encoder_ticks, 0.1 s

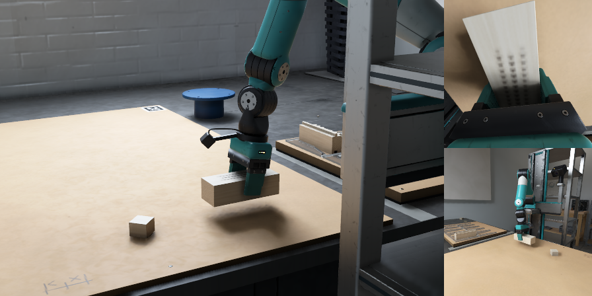R joints -26 53 115 -9 8 -63, 586 119 38, 0 17 -98, 100 1 0, 61. Torso joints 724. Camera -495 728 481, 85 -44 -28, -46 -89 -1
1753,2646,3360,1945,2134,1333,61,724

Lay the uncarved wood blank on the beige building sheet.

1814,2621,3467,1942,2065,1260,51,724
